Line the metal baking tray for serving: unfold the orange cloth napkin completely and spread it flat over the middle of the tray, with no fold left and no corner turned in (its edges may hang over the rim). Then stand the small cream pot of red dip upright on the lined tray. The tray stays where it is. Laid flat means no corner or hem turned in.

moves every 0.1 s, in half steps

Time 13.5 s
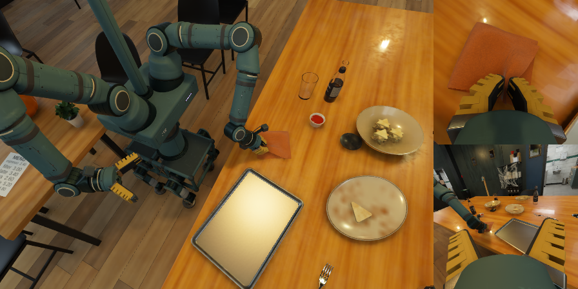C558 R428650319600507506506500400087e374567344 L531728385564577505507501400008e513626435

R503500500500500500460 L500496500
R510504503500498500460 L500496500
R521512504500496503460 L500496500
R541520506499494506500 L500492500
R559528510499494506460 L501486502
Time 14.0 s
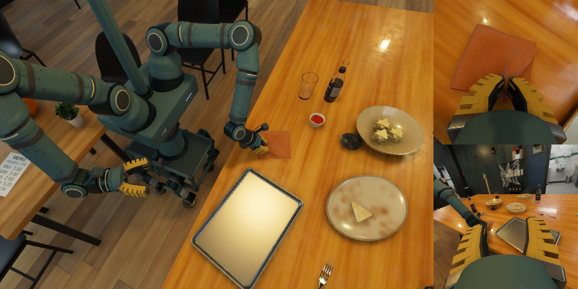C558 R434653320599509509509500400050e374568342 L531726385564577505507501400008e513625436

R572536514498492507475 L502476503
R581542515499490508500 L502466503
R589544516497488510500 L504452502500504503500
R589542516497488510500 L508444501501508504500
R589542516497488510500 L514432502503514508500
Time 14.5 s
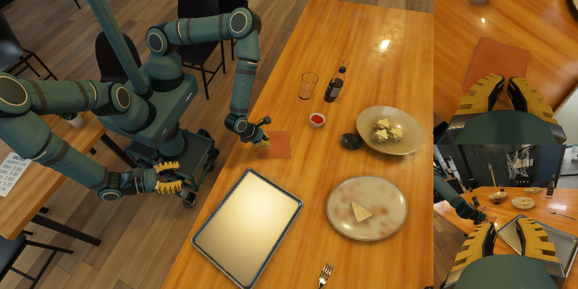C558 R456663324597516519519499402036e380576331 L532715386563578503504501400008e513617440

R589544516497488510500 L519424498506520511492
R589544516497488510500 L522418495507526515500
R586544516499490508500 L525414493508528517500
R578538515499490508500 L527412492508530517500
R564532510498492507500 L527416492508530517500e487454548
